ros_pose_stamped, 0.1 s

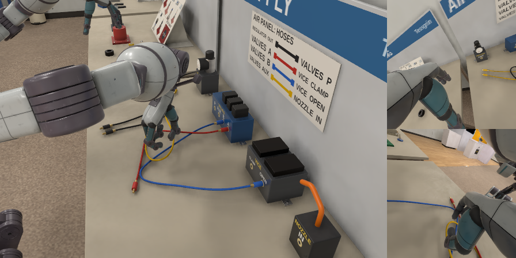R 740 -219 74, 15 -11 -98, -92 -39 -9, 13, tips 24 34 133, 26 82 135, 8 54 93. L 678 380 280, 1 0 -100, -97 -25 -1, 119, tips 21 14 152, 30 -130 154, 6 -130 154. Base. Camera 515 -1000 678, 31 77 -56, 92 -38 -1
right_pose: {position: {x: 0.7403, y: -0.2193, z: 0.0742}, orientation: {x: 0.829, y: -0.552, z: 0.091, w: 0.005}}
right_gripper: {position: 0.0134}
right_thumb: {thumb_x: 0.0245, thumb_y: 0.0344, thumb_z: 0.1332}
right_index: {index_x: 0.0257, index_y: 0.0823, index_z: 0.1350}
right_middle: {middle_x: 0.0080, middle_y: 0.0542, middle_z: 0.0926}
left_pose: {position: {x: 0.6779, y: 0.3800, z: 0.2802}, orientation: {x: -0.790, y: 0.613, z: -0.004, w: 0.001}}
left_gripper: {position: 0.1190}
left_thumb: {thumb_x: 0.0214, thumb_y: 0.0135, thumb_z: 0.1519}
left_index: {index_x: 0.0299, index_y: -0.1296, index_z: 0.1536}
left_middle: {middle_x: 0.0058, middle_y: -0.1301, middle_z: 0.1545}
base: {forward: 0.0000, left: 0.0000, turn_left: 0.000}

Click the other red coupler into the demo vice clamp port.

right_pose: {position: {x: 0.7137, y: -0.2291, z: 0.0737}, orientation: {x: 0.782, y: -0.618, z: 0.084, w: 0.023}}
right_gripper: {position: 0.0140}
right_index: {index_x: 0.0260, index_y: 0.0829, index_z: 0.1345}
right_middle: {middle_x: 0.0085, middle_y: 0.0540, middle_z: 0.0925}
left_pose: {position: {x: 0.6778, y: 0.3801, z: 0.2802}, orientation: {x: -0.790, y: 0.613, z: -0.003, w: 0.002}}
base: {forward: -0.0001, left: 0.0000, turn_left: 0.000}
